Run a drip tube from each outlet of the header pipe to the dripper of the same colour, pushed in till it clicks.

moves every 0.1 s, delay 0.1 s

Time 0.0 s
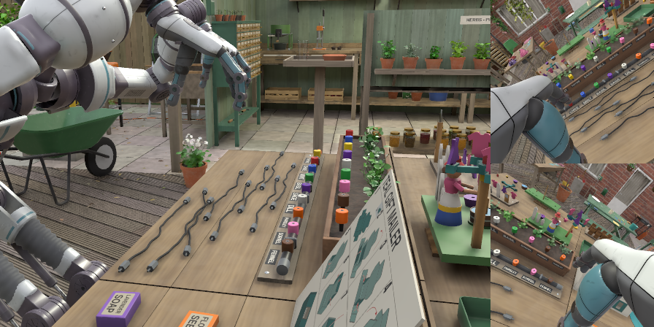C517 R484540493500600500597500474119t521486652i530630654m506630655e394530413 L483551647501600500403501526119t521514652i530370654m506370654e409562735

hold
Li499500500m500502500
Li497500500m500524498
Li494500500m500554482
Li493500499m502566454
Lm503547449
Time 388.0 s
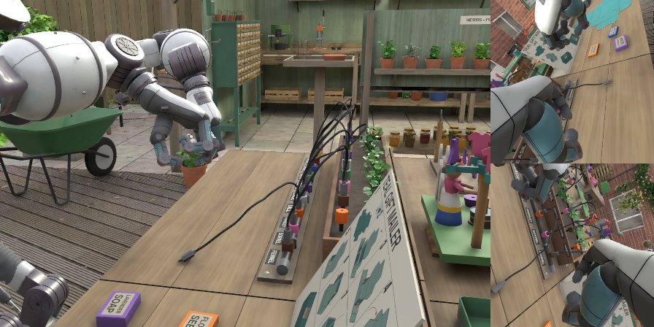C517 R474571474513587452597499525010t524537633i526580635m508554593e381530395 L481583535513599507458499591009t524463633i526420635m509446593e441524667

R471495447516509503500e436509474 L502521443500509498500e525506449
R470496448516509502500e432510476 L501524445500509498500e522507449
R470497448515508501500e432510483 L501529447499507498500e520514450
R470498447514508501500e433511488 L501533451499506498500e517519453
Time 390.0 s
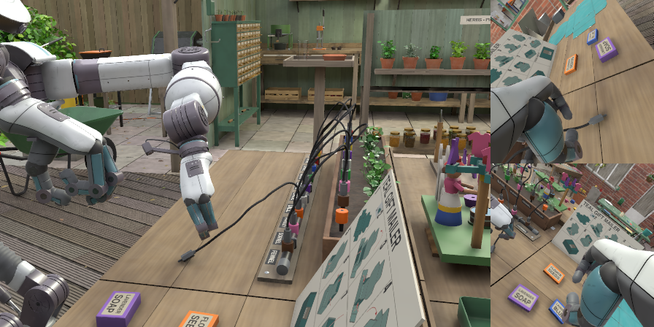C517 R442568418500600500600500497010t524537633i526580635m508554593e311540378 L480613489518598505477500597009t524463633i526420635m509446593e460538624

L483524493e502514491
L489522495500499500500e501512493
L494516498e500509497
L498510500e500506499
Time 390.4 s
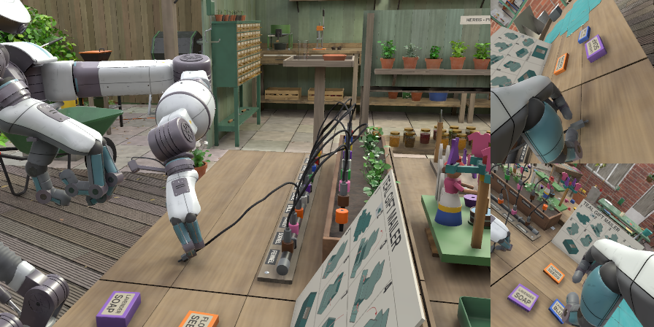C517 R442568417500600500600500497010t524537633i526580635m508554593e311540378 L474622486518598505475500597009t524463633i526420635m509446593e461543621

Le500504500
L500502500
hold
Li500502500
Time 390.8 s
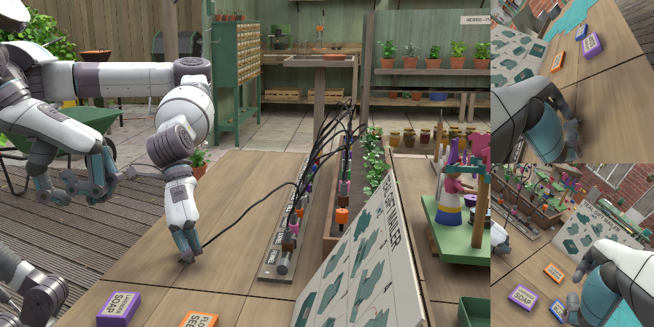C517 R442568418500600500600500497010t524537633i526580635m508554593e311540378 L474624486518598505475500597009t524463633i526420635m509446593e461545620

Lt500497500i501505500
hold
Lt500496500i501505500
Lt500497500i500505500
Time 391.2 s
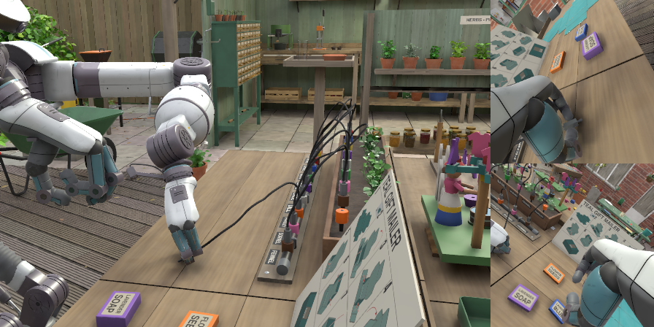C517 R442568418500600500600500497010t524537633i526580635m508554593e311540378 L474624486518598505475500597005t524461633i527425635m509446593e461545620

Lt500497500i500505500
Lt500501500i500501500
Lt500498498i500502498m500500499
Lt501496498i501504498m500500498
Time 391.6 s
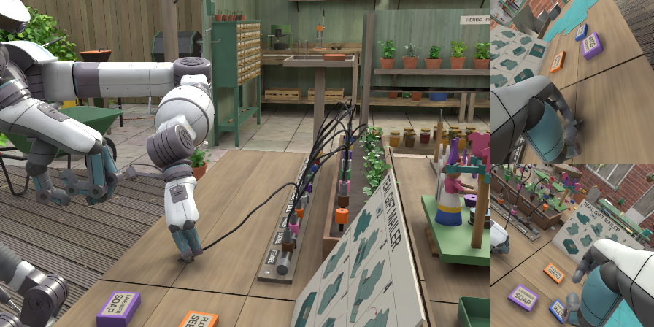C517 R442568418500600500600500497010t524537633i526580635m508554593e311540378 L474624486518598505475500597001t524459634i527429635m509446593e461545620

L500497500t500496499m500500497
L500494500t500496499
L500489500i501505498m500500498
L500486500t501495498
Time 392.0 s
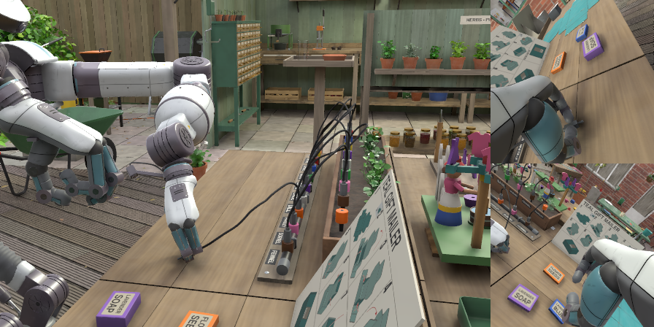C517 R442568418500600500600500497010t524537633i526580635m508554593e311540378 L474623486519598505475500597000t524458633i527429635m509445590e461544621

L500484500t501494498i501506497m500500499e500488501
L500485500e500488501
L500488500t500493497i501507496m500500499e500493501
L500493500e500495501
